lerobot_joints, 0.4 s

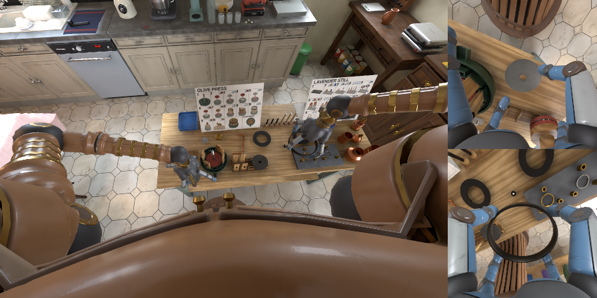R joints 80 105 -131 129 74 -49 -146, 421 -463 1021, 0 0 -100, -96 -27 0, 140, tips 0 -79 180, 79 0 179, 0 80 179, -80 0 179. L joints 48 71 -138 126 43 -68 74, 368 157 854, 0 0 -100, -92 38 0, 94, tips 0 57 179, 146 0 157, 0 -57 179, -146 0 157. Torso joints 521. Base. Camera 96 -9 1743, 42 -4 -91, -11 -99 0
{"right_j1.pos": 79.8, "right_j2.pos": 104.5, "right_j3.pos": -131.1, "right_j4.pos": 128.9, "right_j5.pos": 74.0, "right_j6.pos": -49.2, "right_j7.pos": -145.9, "right_grip.pos": 72, "right_thumb_x.pos": 0.0, "right_thumb_y.pos": -79.3, "right_thumb_z.pos": 179.7, "right_index_x.pos": 79.5, "right_index_y.pos": 0.3, "right_index_z.pos": 178.8, "right_middle_x.pos": 0.2, "right_middle_y.pos": 80.4, "right_middle_z.pos": 179.0, "right_ring_x.pos": -80.0, "right_ring_y.pos": -0.1, "right_ring_z.pos": 179.0, "left_j1.pos": 47.9, "left_j2.pos": 71.0, "left_j3.pos": -138.3, "left_j4.pos": 125.8, "left_j5.pos": 42.6, "left_j6.pos": -67.6, "left_j7.pos": 74.0, "left_grip.pos": 48, "left_thumb_x.pos": 0.0, "left_thumb_y.pos": 57.2, "left_thumb_z.pos": 178.8, "left_index_x.pos": 145.6, "left_index_y.pos": 0.0, "left_index_z.pos": 157.1, "left_middle_x.pos": -0.1, "left_middle_y.pos": -56.8, "left_middle_z.pos": 179.1, "left_ring_x.pos": -145.9, "left_ring_y.pos": 0.1, "left_ring_z.pos": 157.4, "t1.pos": 520.7, "forward.pos": 0.0, "left.pos": 0.0, "turn_left.pos": 0.0}

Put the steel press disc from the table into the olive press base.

{"right_j1.pos": 79.8, "right_j2.pos": 104.6, "right_j3.pos": -131.1, "right_j4.pos": 129.0, "right_j5.pos": 74.1, "right_j6.pos": -49.2, "right_j7.pos": -146.0, "right_grip.pos": 64, "right_thumb_x.pos": -1.0, "right_thumb_y.pos": -61.3, "right_thumb_z.pos": 179.2, "right_index_x.pos": 46.5, "right_index_y.pos": 3.4, "right_index_z.pos": 174.8, "right_middle_x.pos": -1.8, "right_middle_y.pos": 43.5, "right_middle_z.pos": 175.1, "right_ring_x.pos": -42.1, "right_ring_y.pos": 4.8, "right_ring_z.pos": 173.9, "left_j1.pos": 48.0, "left_j2.pos": 70.6, "left_j3.pos": -138.5, "left_j4.pos": 125.0, "left_j5.pos": 42.4, "left_j6.pos": -67.3, "left_j7.pos": 73.8, "left_grip.pos": 48, "left_thumb_x.pos": 0.0, "left_thumb_y.pos": 57.3, "left_thumb_z.pos": 178.7, "left_index_x.pos": 145.7, "left_index_y.pos": 0.0, "left_index_z.pos": 157.0, "left_middle_x.pos": -0.1, "left_middle_y.pos": -57.0, "left_middle_z.pos": 179.1, "left_ring_x.pos": -146.8, "left_ring_y.pos": 0.1, "left_ring_z.pos": 156.9, "t1.pos": 520.7, "forward.pos": 0.1, "left.pos": 0.0, "turn_left.pos": 0.0}
